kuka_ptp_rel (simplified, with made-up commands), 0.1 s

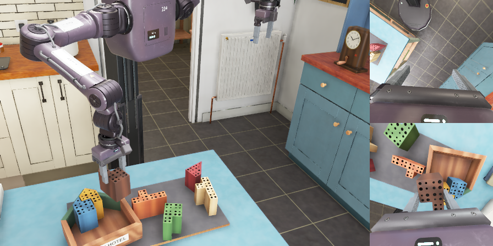R joints 88 84 -107 94 -70 -1 -77, 388 -495 195, 0 1 -100, -7 -100 -1, 58. L joints 153 42 -142 101 -81 40 131, 465 300 496, 0 0 -100, 0 100 0, 110. Torso joints 865. Camera 1060 -1015 869, -52 69 -50, 79 62 3

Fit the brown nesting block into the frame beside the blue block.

R: PTP_REL {A1 -0.49, A2 0.52, A3 0.48, A4 -4.01, A5 0.41, A6 1.47, A7 -1.85}
R: GRIP(46.6)
